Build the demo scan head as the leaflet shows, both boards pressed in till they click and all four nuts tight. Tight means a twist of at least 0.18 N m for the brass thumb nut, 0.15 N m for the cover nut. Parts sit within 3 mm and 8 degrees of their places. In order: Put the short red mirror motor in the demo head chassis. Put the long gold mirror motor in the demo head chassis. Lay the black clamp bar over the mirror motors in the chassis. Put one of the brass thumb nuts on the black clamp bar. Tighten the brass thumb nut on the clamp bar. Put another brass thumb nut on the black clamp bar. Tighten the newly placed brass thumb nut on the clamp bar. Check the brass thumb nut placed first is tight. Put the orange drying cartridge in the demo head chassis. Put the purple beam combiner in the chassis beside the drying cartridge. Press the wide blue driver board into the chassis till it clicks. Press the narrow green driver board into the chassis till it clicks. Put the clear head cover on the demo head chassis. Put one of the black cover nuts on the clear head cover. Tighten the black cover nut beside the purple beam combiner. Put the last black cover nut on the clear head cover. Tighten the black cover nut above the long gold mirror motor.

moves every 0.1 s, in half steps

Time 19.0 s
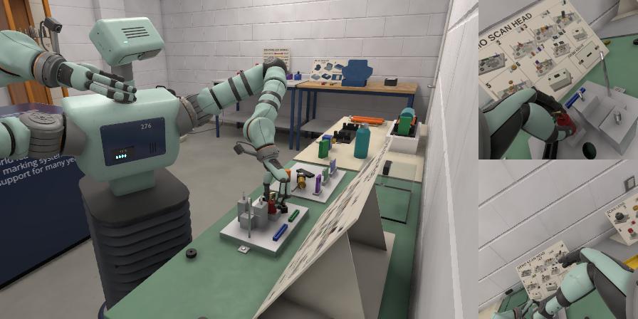C521 R445520399580530551549516414081t513490603i518589604m503590605e339540373 L523602430483597482427500569018t513477605i520446606m505447605e530524518

L499500503500490500500
L498500501500492500500
L498500501
L499500503
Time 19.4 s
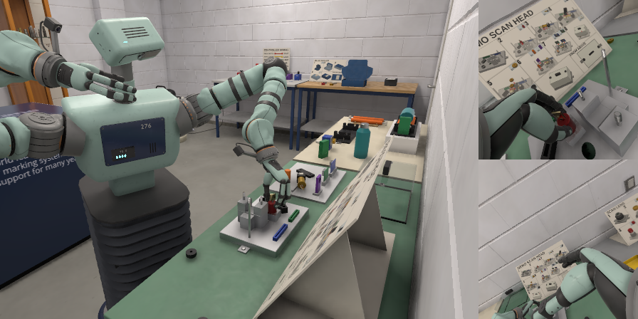C521 R445520399581530551549516414081t513490603i518589604m503590605e339540373 L523603430483597482424499565018t513477605i520446606m505447606e530524517

hold
hold
hold
hold
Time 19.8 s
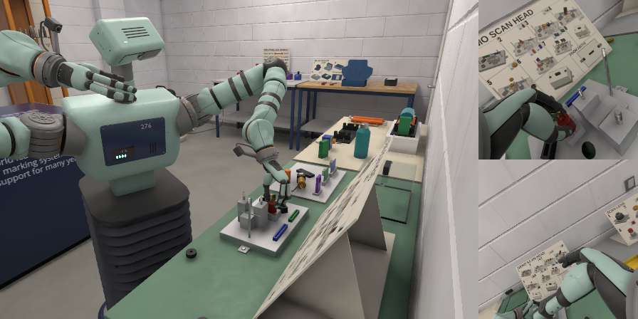C521 R445520399581530551549516414081t513490603i518589604m503590605e339540373 L523603430483597482424499565018t513477605i520446606m505447606e530524517

L498502501
L498508501
L499512503
L499510503
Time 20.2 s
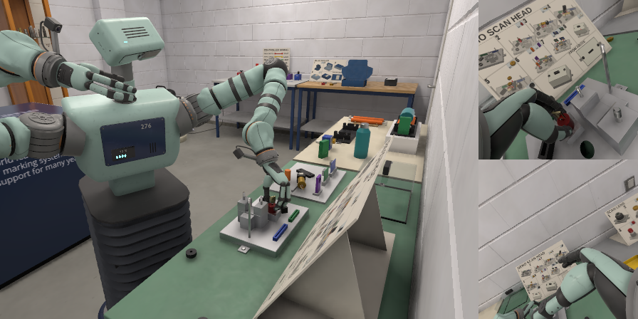C521 R445520399581530551549516414081t513490603i518589604m503590605e339540373 L523605430483597482424499565018t513477605i520446606m505447606e530524515

L499504503
hold
hold
hold
R499498503
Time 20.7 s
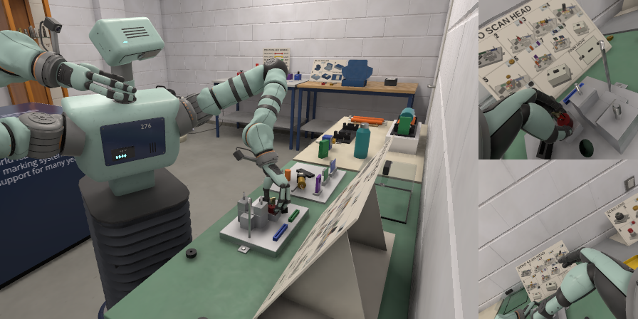C521 R445520399581530551549516414081t513490603i518589604m503590605e339540373 L523606430484597482424499565018t513477605i520446606m505447605e530525515

L498498501
Lt500492497
hold
Lt500494498i499504498m500501499
